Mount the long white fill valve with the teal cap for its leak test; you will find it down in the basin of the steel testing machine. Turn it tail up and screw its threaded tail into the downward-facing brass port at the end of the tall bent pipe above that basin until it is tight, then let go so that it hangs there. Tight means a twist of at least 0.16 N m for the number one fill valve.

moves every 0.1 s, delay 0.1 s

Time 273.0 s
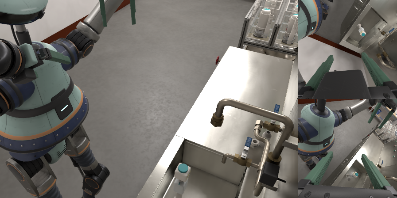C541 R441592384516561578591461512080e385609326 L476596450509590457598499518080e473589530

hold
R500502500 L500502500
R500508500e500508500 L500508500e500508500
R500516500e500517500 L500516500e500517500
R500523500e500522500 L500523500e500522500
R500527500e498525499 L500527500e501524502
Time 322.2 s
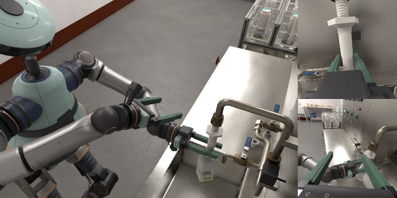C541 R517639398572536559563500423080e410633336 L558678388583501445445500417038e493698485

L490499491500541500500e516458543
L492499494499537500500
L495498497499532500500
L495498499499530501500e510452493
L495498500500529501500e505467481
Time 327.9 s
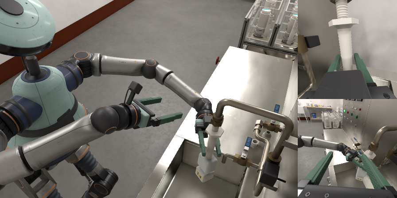C541 R517639398572536559563500423080e410633336 L552677385496500400400500504038e502666493

hold
L502500500500496500500
L504500500500486500500
L507500500499476500500
L507500501499472500500
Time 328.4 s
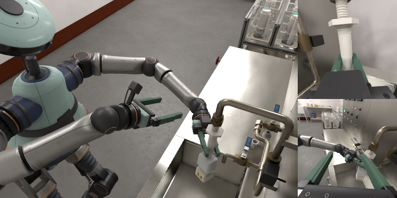C541 R517638398572536559563500423080e410633336 L553677385516500401401500484025e502668501

L506500501501472500490
L506501501501472500500e489553499
L506501502500469499500e485558480
L508500505500463499500
L508501507500460499500
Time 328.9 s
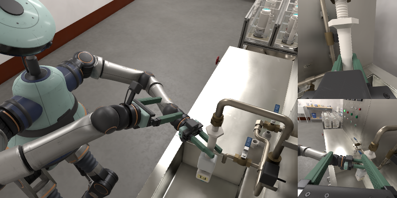C541 R517638398572536559563500423080e410633336 L557677387568500427427500432025e495694497

L508501510500456500500e481525436
L506501511500456500500e482506431
L505501512500456500500e481492428
L502501511500460500500e479481432
L501501509500468501500e481474444
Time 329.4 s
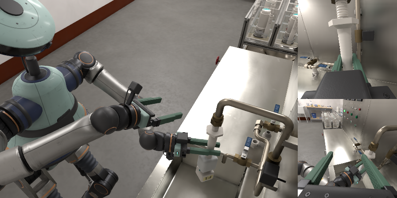C541 R517639398572536559563500423080e410633336 L560677392600500497497500400025e485696462

L500501507500474501500e482469452
L499501505501484500500
L499501502501493500500
hold
hold
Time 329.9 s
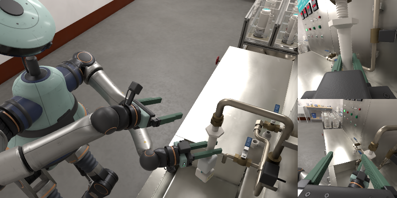C541 R517639398572536559563500423080e410633336 L559677394597500524524500403025e479687448

L500501500500501500513
L500501499500503500500
L501501497500512501500
L501500494500521500500
L501500493500529500500
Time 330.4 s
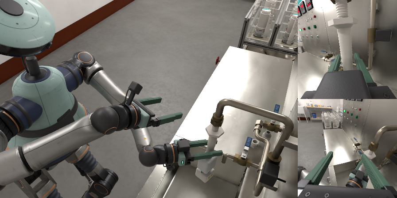C541 R517639398572536559563500423080e410633336 L560678393600500508508499400038e483693457

L500499490501536500500e522521562
L498499489500541500500e521512569
L495500488500544500500e519500571
L493499488500545499500e517488568
L491500489500544500500e516474558
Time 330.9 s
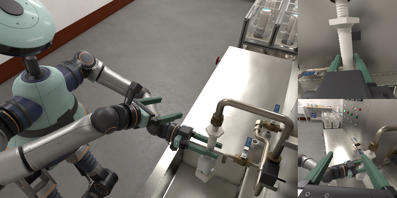C541 R517639398572536559563500423080e410633336 L558678387579501438438501421038e494697492

L490500491500541500500e517457545
L492499495499534500500e516448529
L495498498499528501500
L497497499499525501500
L497497500500525500500e507461486
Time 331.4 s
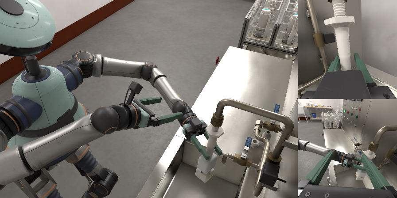C541 R517639398572536559563500423080e410633336 L554677385529499404404500471038e501672504

L494500499501526500500
L493502499501525500500
L494500500500515500500
L496500500500506500500
hold
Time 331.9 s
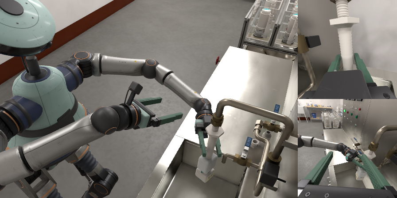C541 R517639398572536559563500423080e410633336 L552677385497500400400500503038e502666493

hold
L501500499500499500481
L501500500500497500500
L504499500500488500500
L506499500500478500500
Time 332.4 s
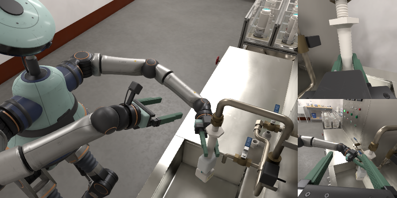C541 R517639398572536559563500423080e410633336 L552677385500500400400500500026e502666494

L507499501500473500500
L506500501500473500500
L506500501500473500490
L506500502500471499500e487558487
L507500504500467499500
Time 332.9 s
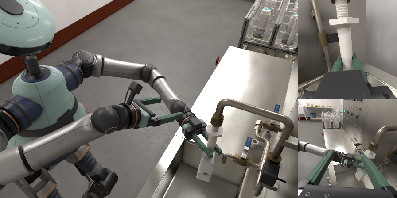C541 R517639398572536559563500423080e410633336 L556678386553501415415500447025e498686503

L508500506500461499500
L508500509500458499500e481530441
L507500511500455500500e482512432
L506500512500455500500e481497428
L504501512500457500500e479484427
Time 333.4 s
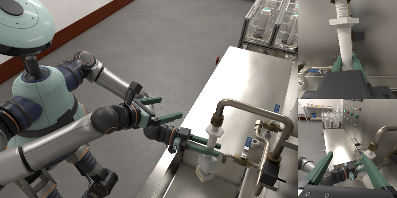C541 R517639398572536559563500423080e410633336 L559677391598500478478500402025e488699471

L501501510500465500500
L500501508500470500500
L499500506500480500500
L500500503501492500500
L500500501
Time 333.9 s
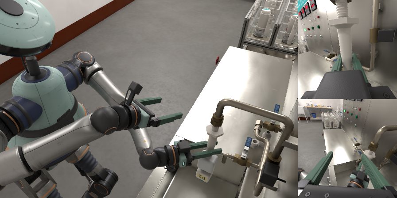C541 R517639398572536559563500423080e410633336 L559677394597500523523499403025e479688448

hold
L500500500500500500500
hold
hold
L500500500500501500513
L500500499500503500500
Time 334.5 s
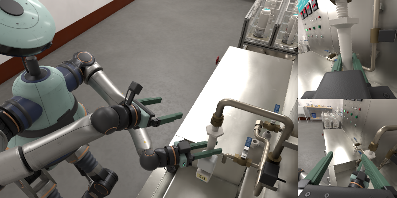C541 R517639398572536559563500423080e410633336 L559677394597500523523499403025e479688448

L501501497500512500500
L502501494500521501500
L502501493500529500500
L499499490500536500500e521522562
L497500489501541500500e521513569
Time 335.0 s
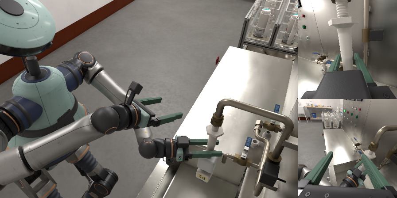C541 R517639398572536559563500423080e410633336 L560678392599500489489499401038e487699469

L495499488500545499500e520501572
L493499488500544500500e518487566
L491500489500543500500e518472557
L490500491500539500500
L493500495500533501500
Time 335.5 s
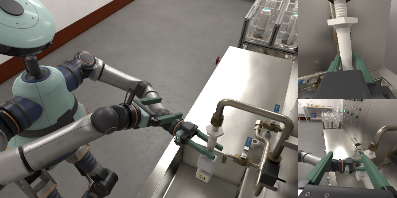C541 R517639398572536559563500423080e410633336 L556678386562500422422501438038e497690501

L496497498499527501500
L498497500499523500500
L497499501499522500500e506460491
L495499500500524500500
L492502498501526501500
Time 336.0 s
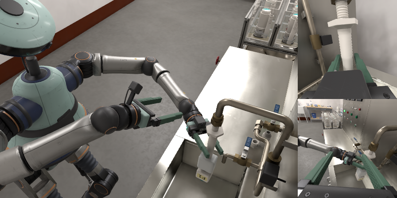C541 R517638398572536559563500423080e410633336 L554677385523499403403500477038e501668503

L493501499501519500500
L495501500501509500500
hold
hold
L500500499
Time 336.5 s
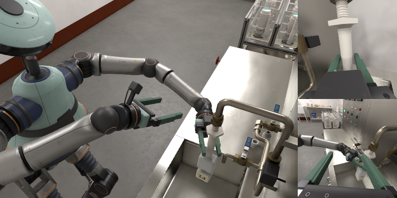C541 R517639398572536559563500423080e410633336 L552677385497500400400500503038e502664493

hold
L500500500500500500481
hold
L501500500500497500500
L504500499500487500500
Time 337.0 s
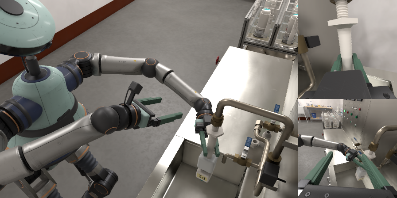C541 R517639398572536559563500423080e410633336 L552677385498500400400500502026e502664494

L506500500499477500500
L507499500499475500500
L505500500500477500500
L504500500501478500490
L504501500501479499500e489553494
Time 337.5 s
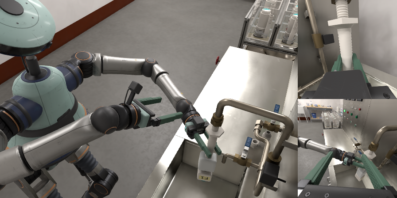C541 R517639398572536559563500423080e410633336 L555677385536500407407500464025e501672505

L505501501500475499500e484557479
L507501504500468499500e480555465
L508501506500463499500e478544451
L508501508500459500500e478529438
L508501510500456500500e478512430
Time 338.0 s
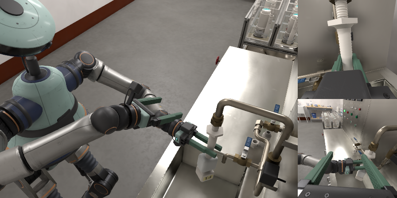C541 R517638398572536559563500423080e410633336 L558677388585500448448500415025e490702485

L506501511500456500500e479495429
L504502511500458500500e480481431
L502502509500466500500e484472444
L501502507500473501500e485467454
L500501506500480501500
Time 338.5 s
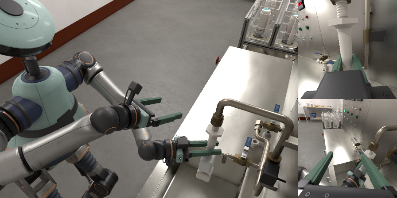C541 R517638398572536559563500423080e410633336 L559677393599500515515499401025e480692452

L500501503501490500500
hold
hold
hold
L501501500500501501513
L501501499500503501500
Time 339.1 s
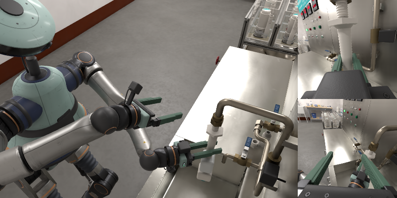C541 R517639398572536559563500423080e410633336 L559677394597500524524499403025e478688447

L501501497501512500500
L501500494501521500500
L501500493500529500500
L500499490499536500500e520525561
L498499489500541500500e521516568
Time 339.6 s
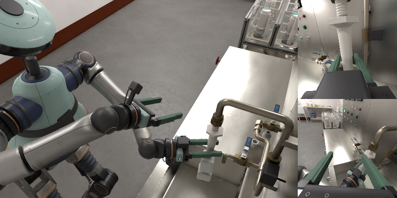C541 R517639398572536559563500423080e410633336 L560678392599501489489500401038e485701468

L495499488500545499500e520503572
L492499488500546499500e520488569
L491499489500544500500e521470560
L490498491500540501500e523452548
L493498495499532501500
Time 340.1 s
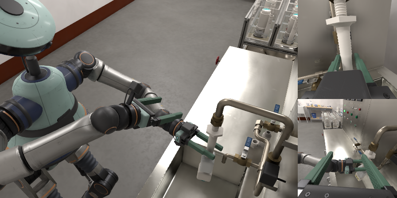C541 R517639398572536559563500423080e410633336 L556678386562501422422501438038e496691500

L496498499499524501500
L498498499499520500500
L499497500499519500500e507451496
L496498500500520500500
L493501499501523500500
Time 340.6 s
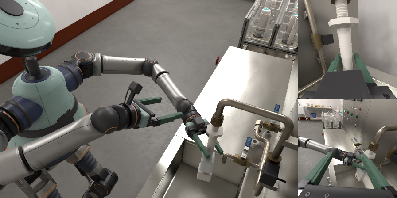C541 R517638398572536559563500423080e410633336 L554677385524499403403500476038e502666502

L493501499501524500500
L494502499501517501500
hold
hold
hold
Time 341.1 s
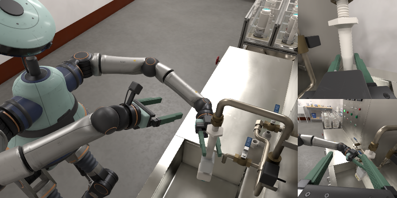C541 R517639398572536559563500423080e410633336 L552677385497500400400500503038e502663492

L500500500500500500481
L500500500500497500500
L504499500500488499500
L506499500499478499500
L506499500500477500500
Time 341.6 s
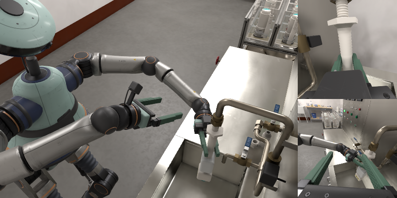C541 R517639398572536559563500423080e410633336 L553677385509500400400500491026e502664500

L505499500500480500500
L504499500500482500490
L503499500500482500500
L503500500500481499500e487555490
L504500501500476499500
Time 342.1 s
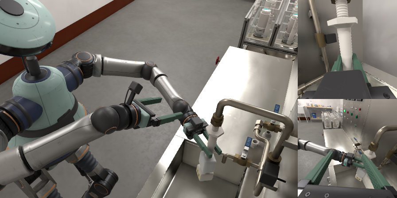C541 R518639398572536559563500423080e410633336 L555677385545501411411500455025e498686504

L506499503500470499500
L507500505500467499500e478541453
L508500508500461499500e477527442
L507500510500457500500e477512432
L506501511500456500500e479495430
